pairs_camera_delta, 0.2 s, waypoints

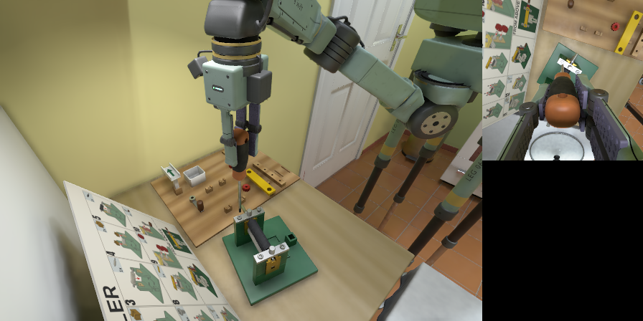R -4 -19 396, 1 79 62, 58 -51 64, 31. Base. Camera 532, -1 -78 -62

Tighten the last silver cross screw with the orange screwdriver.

position x=+5 y=-7 z=-3 rotation rx=-0.3 ry=-15.7 rz=-12.4 grip=-31 | base forward=+0 left=+0 turn_left=+0.0
